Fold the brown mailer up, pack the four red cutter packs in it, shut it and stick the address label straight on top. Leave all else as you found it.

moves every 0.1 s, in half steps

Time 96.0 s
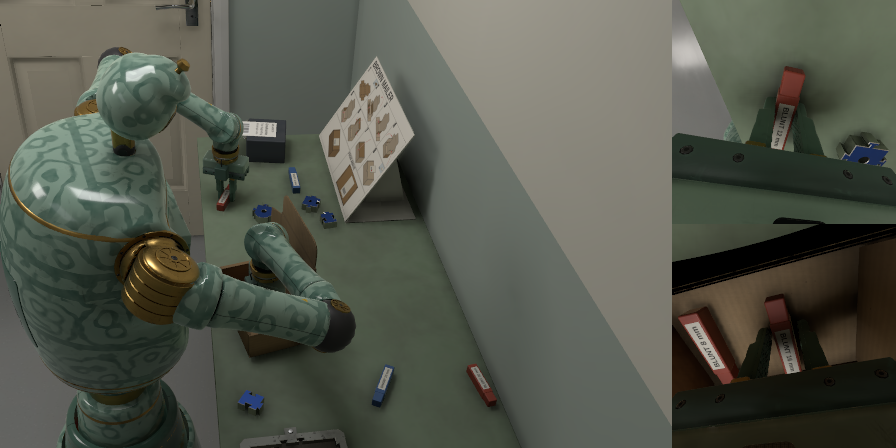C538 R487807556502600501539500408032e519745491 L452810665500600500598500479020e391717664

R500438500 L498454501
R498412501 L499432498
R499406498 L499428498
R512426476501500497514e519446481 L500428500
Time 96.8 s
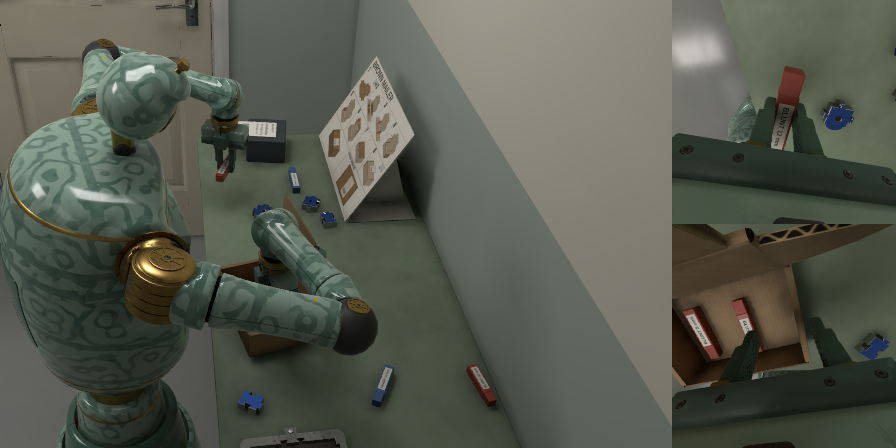C538 R497785537508600504538500408060e526728471 L452786665500600500598500479020e383713662

R549494397502504490500e482492367
R554494397502504490514
R562496399503502489500
R576498421503502489507
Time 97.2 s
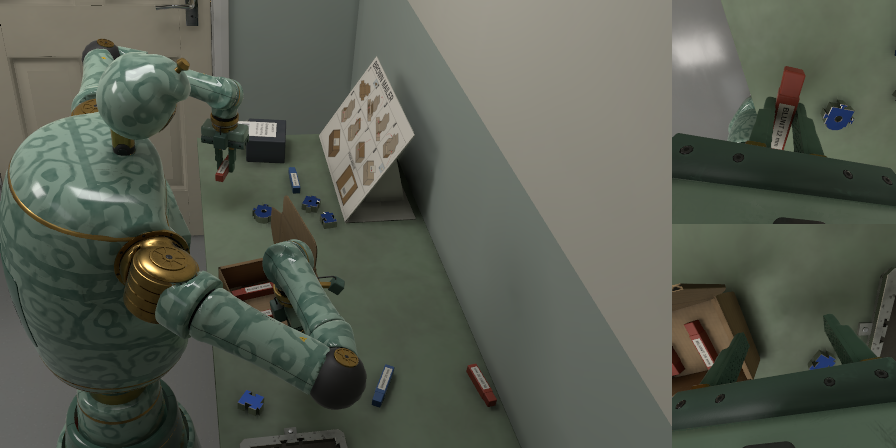C538 R509784515516599506536500407087e519726442 L452786665500600500598500479020e383712662

R597498453502504487500
R612498481502504487503
R616500502502502487500
R618500510503502489504
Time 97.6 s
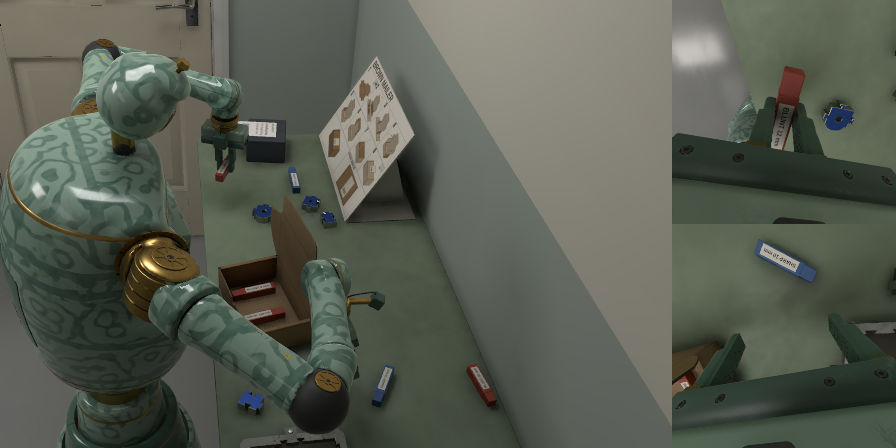C538 R532784509525597508534499406097e514725433 L452786665500600500598500479020e383713662

R618500512503504489500
R618498514505504488503
R618500514505502488500
R618500514504502486504
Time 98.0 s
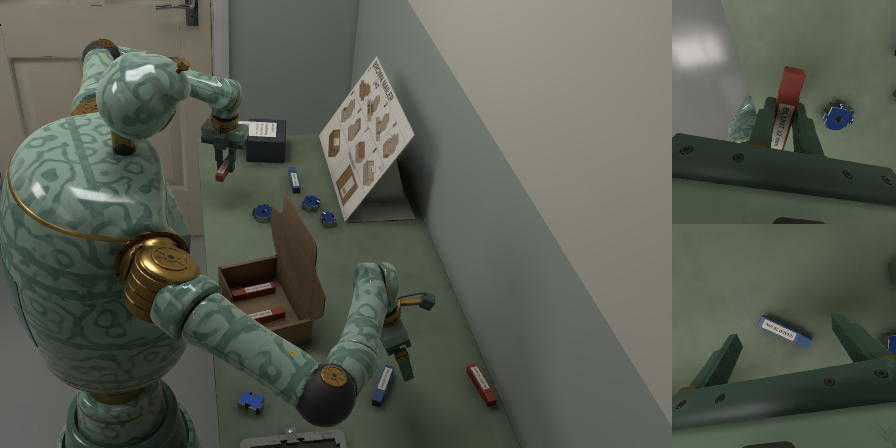C538 R558784512532594510532500405104e517726438 L452786665500600500598500479020e383713662

R617502515504504486500
R614510514505504488500
R611522513503502489500
R607536514503502489500
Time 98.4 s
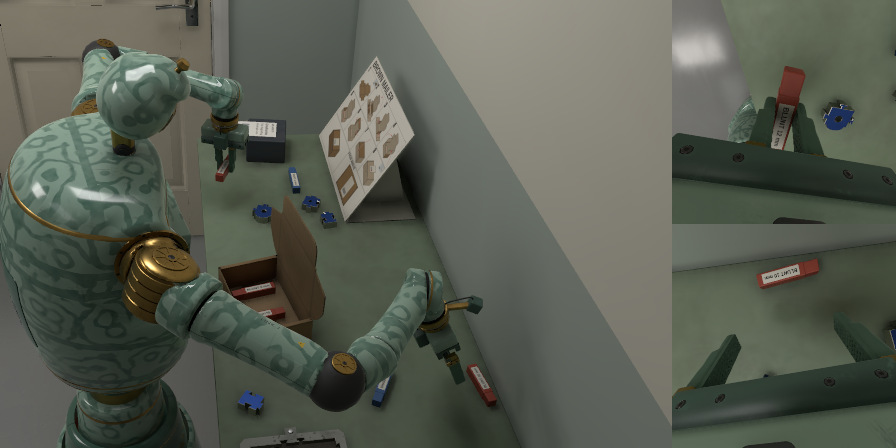C538 R584786514539591512530500405108e521730448 L452786665500600500598500479020e383713662

R601552515505502488500
R574544511503502489500
R535522506
hold
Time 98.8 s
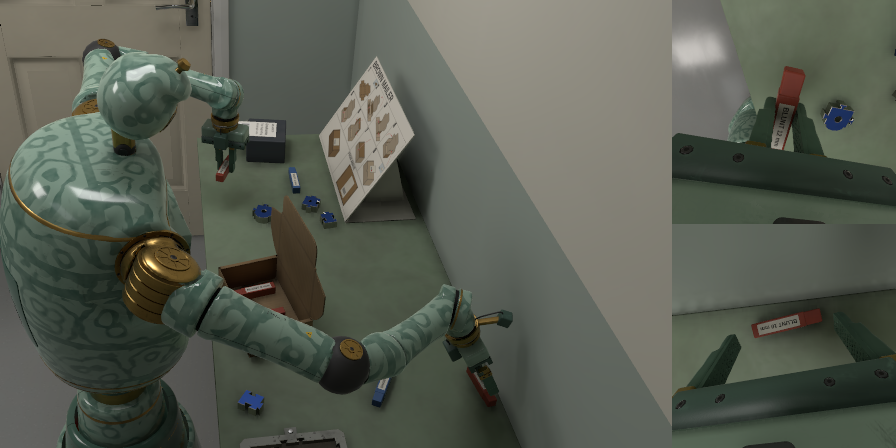C538 R600795515545589513528500404108e523735460 L452787665500600500598500479020e383713662

hold
hold
hold
R508522502500498500500 L511496456500512500500
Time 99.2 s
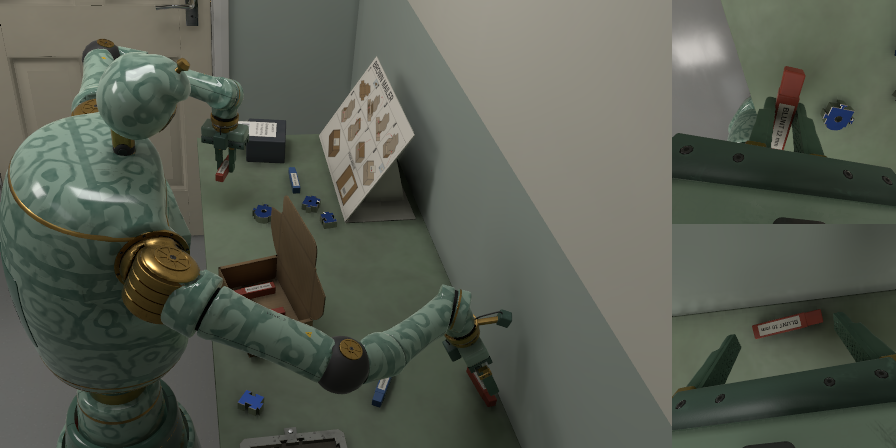C538 R600795516545588513528500404108e523735460 L452787665500600500598500479020e383713662

R515542503500496500500 L521494412500524500500
R518550504500496500500 L525494398500528500500
R516546505 L527494397498528501500e552490509
R509536504 L524494397498528501500
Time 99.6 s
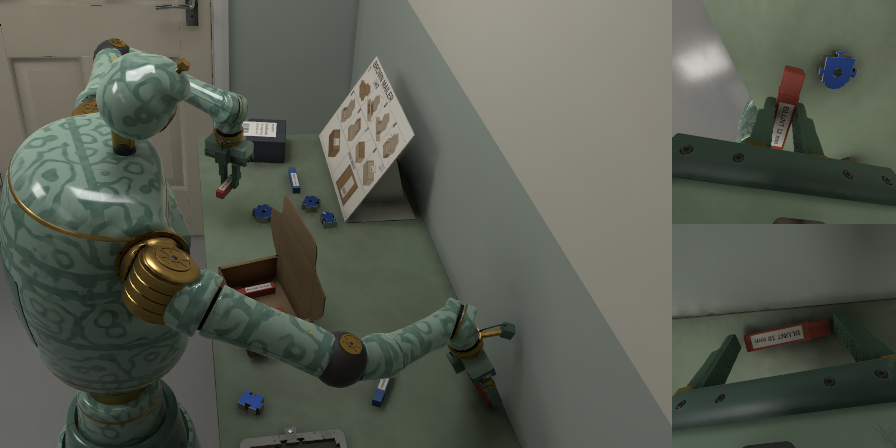C538 R604805517544588514531500405108e522739467 L458785644500600500592500460020e391712664

R503522501 L524492397498528501500
R499510498 L524494397498528501500
R499502498500498500486 L526494396500528500500
L528496399500526500500
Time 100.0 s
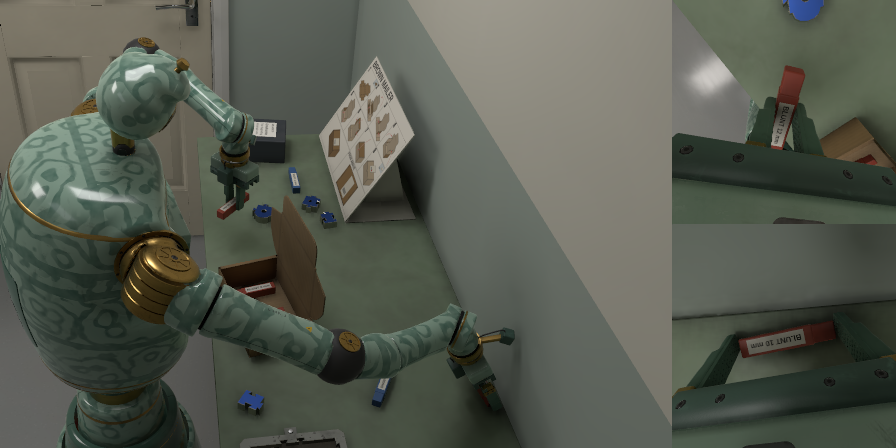C538 R604808517545588515531500405099e522740469 L463784622500600500581501442020e408710664

R499500498500500500500 L532498399500528500500e610490480
L535498400497528499500e609488471
R499496498500500500495 L536500402497528499500e606498462
R494474497e505482479 L539502402500528500500
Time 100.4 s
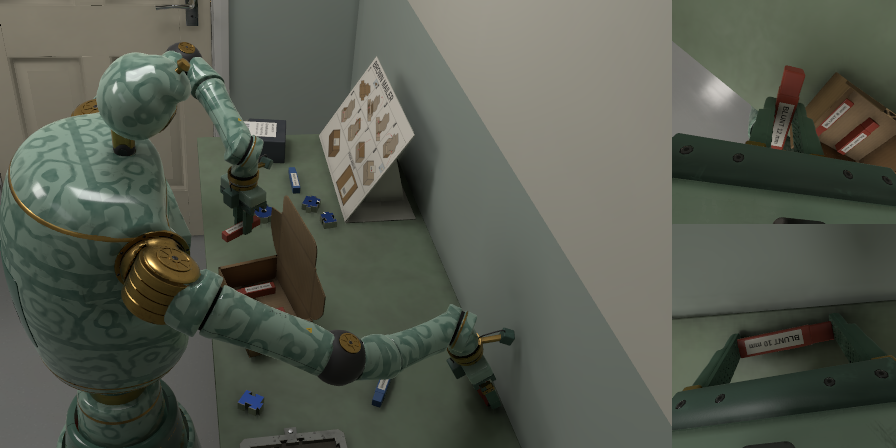C538 R604808517545588515531500405099e522741468 L471784599500600500567500426020e433709657

R486450496 L539500402500526500500
R479438491 L538500401497526499500
R473438487 L538502401497528499500
R471440488 L537502403499528498500
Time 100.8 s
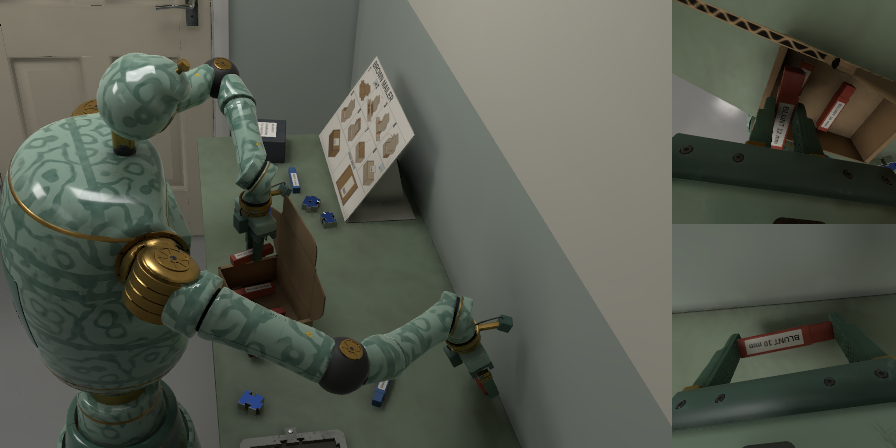C538 R600796515545588515531500405099e523735459 L479785578499600500550500413020e455709642

R472446490 L535502409499526498500
R482466491 L524500442
R494488497 L507498483499504498500
hold
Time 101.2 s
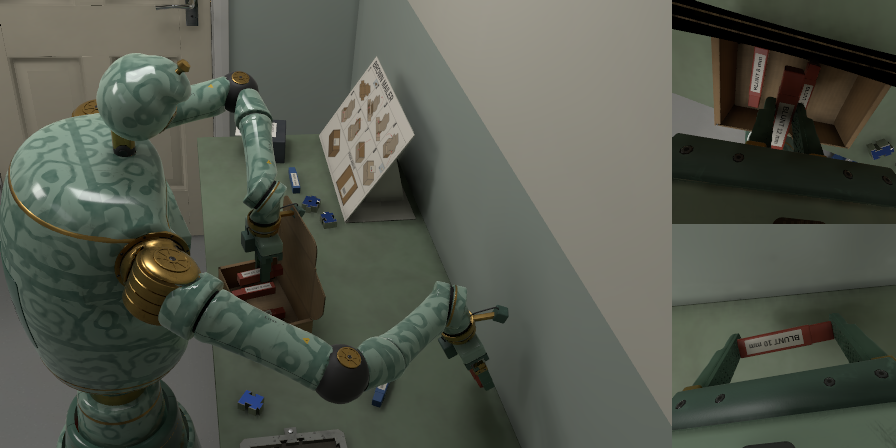C538 R596789513545588515531500405099e522732453 L484785565500600500539500408020e464710631

hold
R474494498 L501536502
R448492496500498500500 L500574504500498500500e497564499
R437494497 L499590503
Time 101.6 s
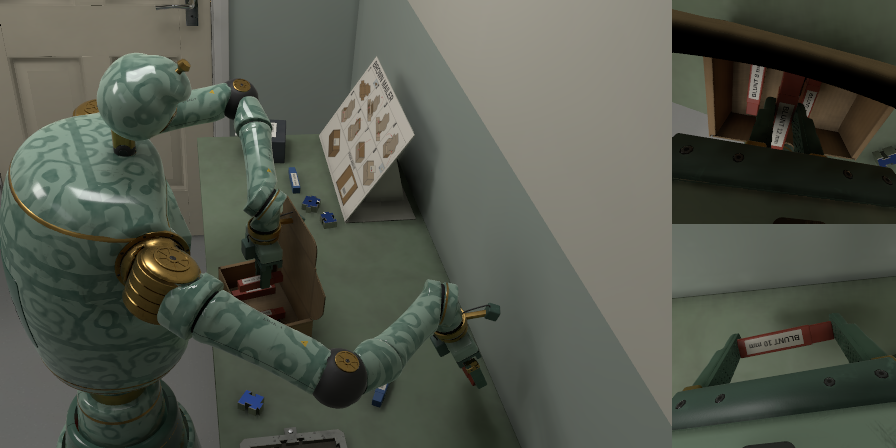C538 R591788513545588515532500405099e521732449 L484793566500600500539500408020e464717632

R438494499500496500500 L499584503
R440494498 L500558500
R439494496501498502500 L499532498500500500500
R437492497501496502500 L498514501
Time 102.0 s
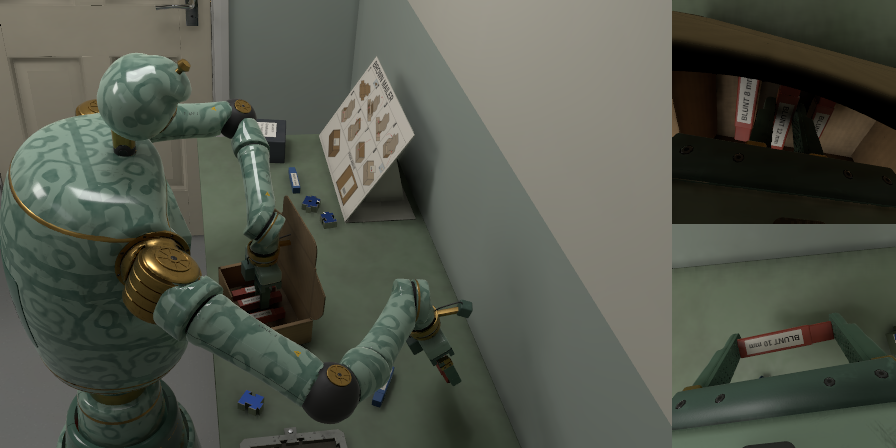C538 R578787513545588516534500406099e517731441 L484807566500600500540500408020e463727630

R438494499 L499504503500500500511
R438494499
R437494497498498501500 L499492498
R438494499498496501500e491486480 L499458498
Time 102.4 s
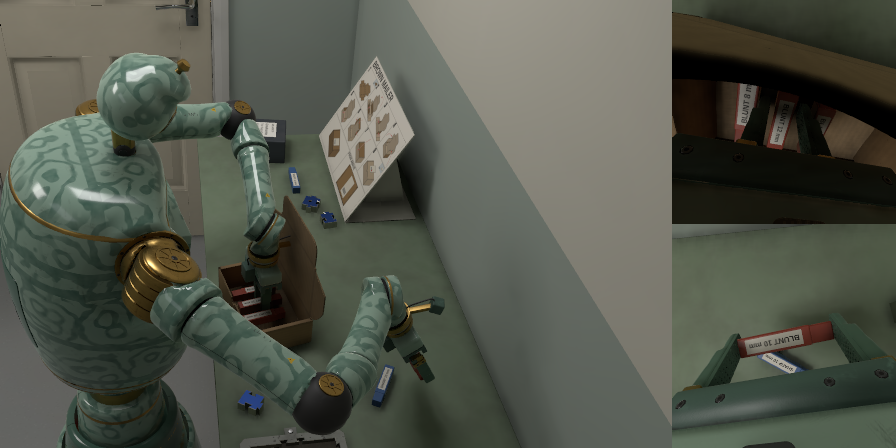C538 R564786513544588517536500407099e515730436 L484807566500600500540500408031e463727630

R440494498500496500500e491490482 L498422501
R440494498e490494481 L498408501
R440494498501498502500 L497412506500500500503
R440492498500496500500 L490428541501500497500
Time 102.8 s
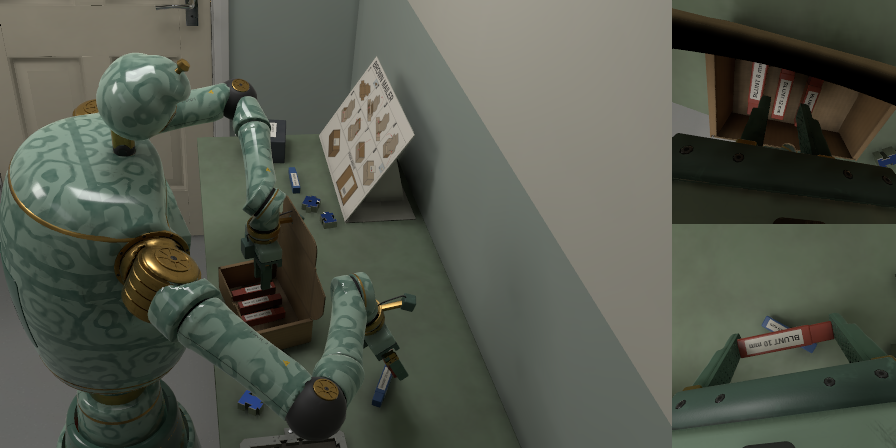C538 R551785512544588518538500407099e512728432 L484789566500600500540500408032e463713633

R440494498500496500500 L483446579503500496504
R439494501 L478452595503498494500
R443494499498498501500 L479454597503498494503
R465496498 L479454597504500495500e409478564
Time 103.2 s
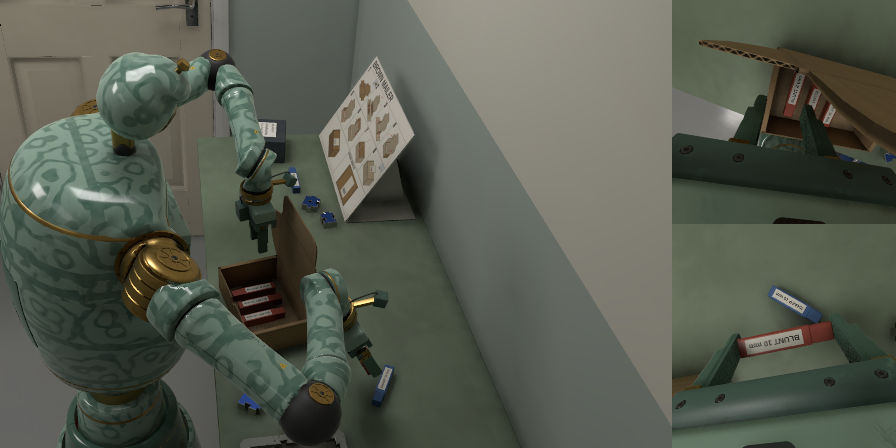C538 R538783512543588519540500408099e511728429 L480777585505600501541499409039e448705648

L479456597504500495503
L480456599503500494500
L482456598503500494503
L479454597505498493500
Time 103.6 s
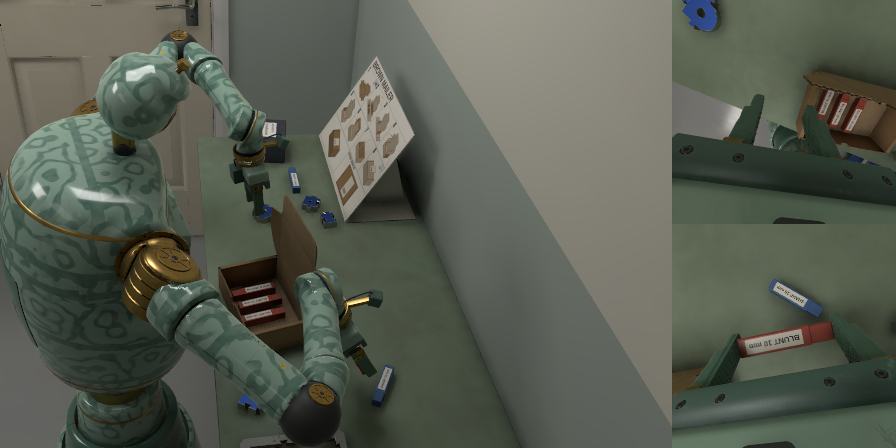C538 R537784512543588519540500408099e511728429 L476767607510599503540499408045e425702660

L480456590
L487474557504500498500
L496492522
hold
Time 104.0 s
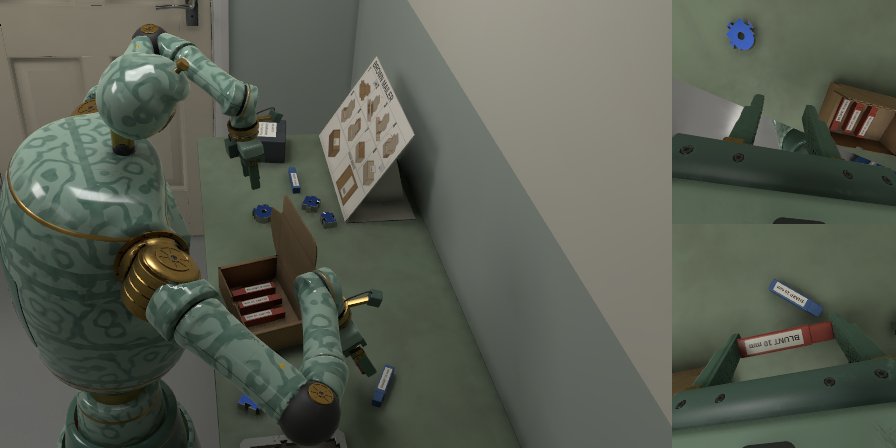C538 R537783512543588518540499408099e511728429 L474761619513599505541500409045e412701663

L500500500
B499500500
B491501499
R497498499 B476503498
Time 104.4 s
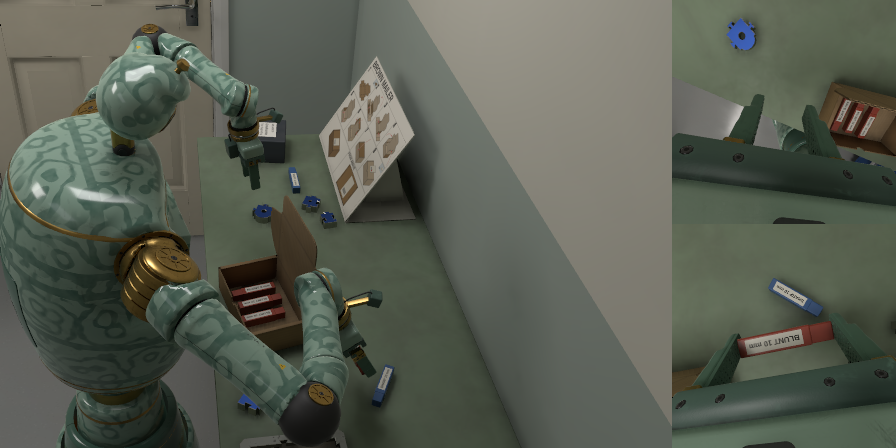C538 R536784512543589518540500408099e509728429 L473762619512599506541500409045e411701662

B461504498
B453505498
B452505497
B458504497
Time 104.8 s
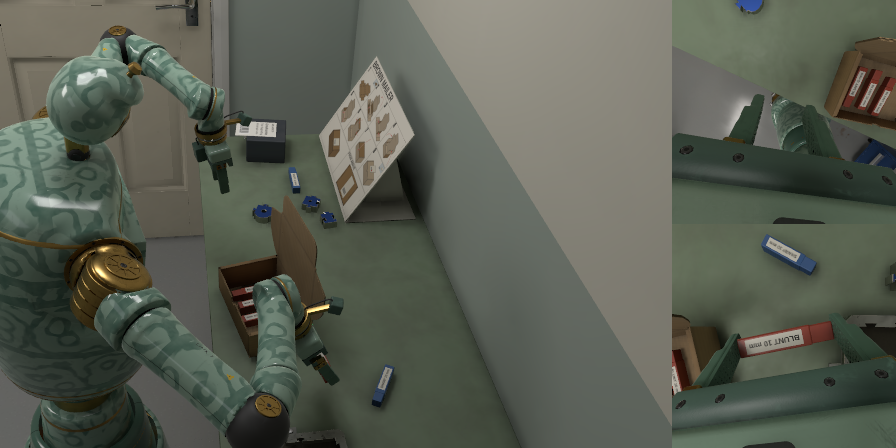C538 R516783504543588518539499408099e490728422 L454761612513599506540500408045e394701656

B471503498
B487502499
hold
hold
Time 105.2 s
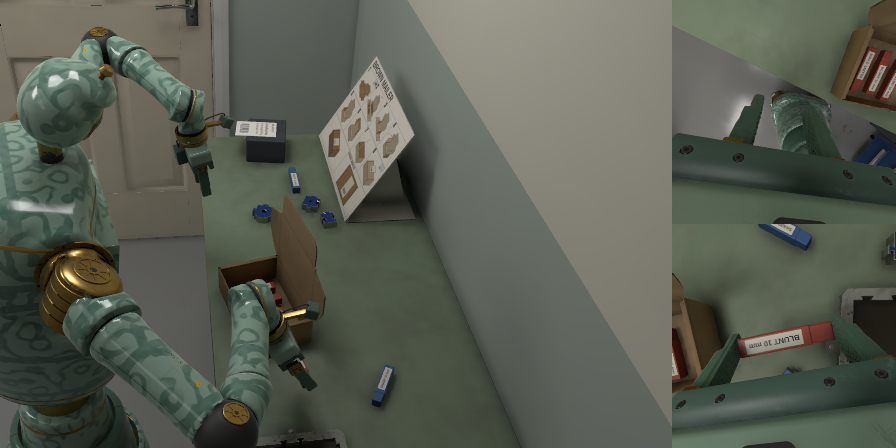C538 R509783502543588518539500408099e482728419 L447762610513599506540500408045e387701654

hold
hold
hold
hold
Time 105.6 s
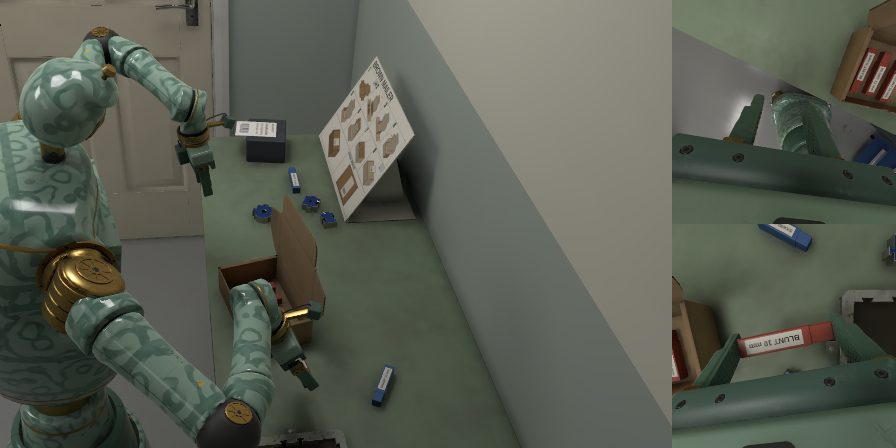C538 R509783502543588518539500408099e482728420 L448761610513599506540500408045e387701654

hold
hold
hold
R484500538
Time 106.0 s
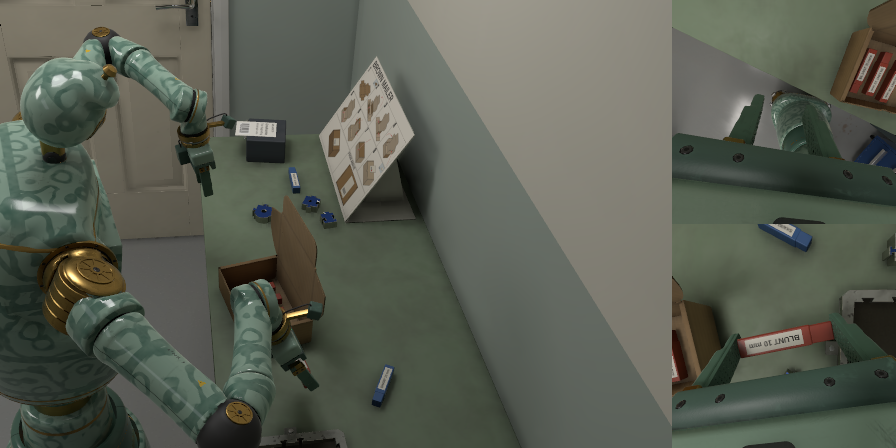C538 R509783502543588518539500408099e482728420 L448762610513599506540500408045e387701654

R471502577
R466502593
R465500591
R464500589502500499500
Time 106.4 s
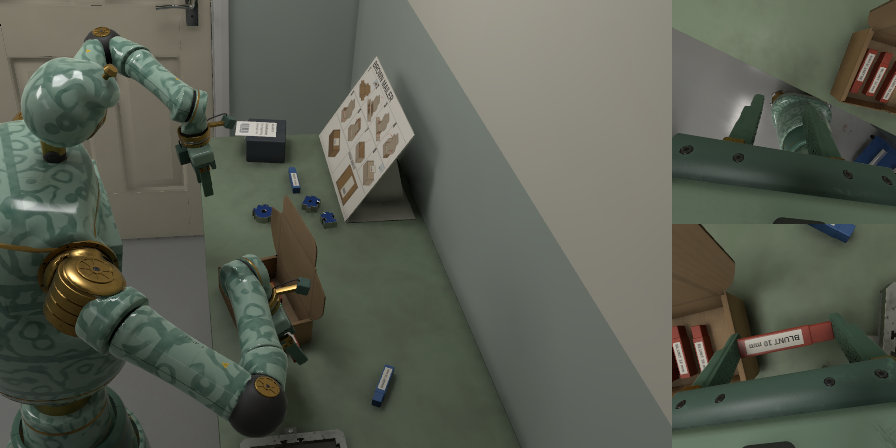C538 R502784520543588517539499408099e492734439 L448762610512599506540500408045e387701654

R465502589
R465502591
R465502591
R464504589
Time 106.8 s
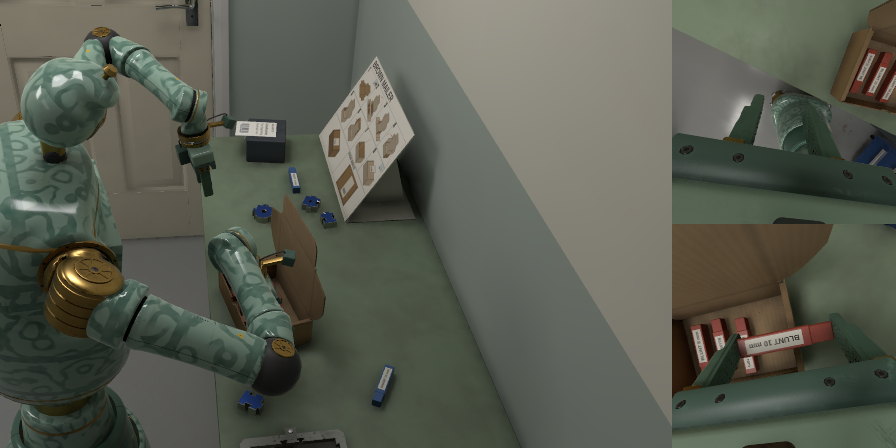C538 R495785540543588518539500408099e496738462 L448762610512599506540500408045e387701654

R465508587
R464518582
R466532577
R475556552
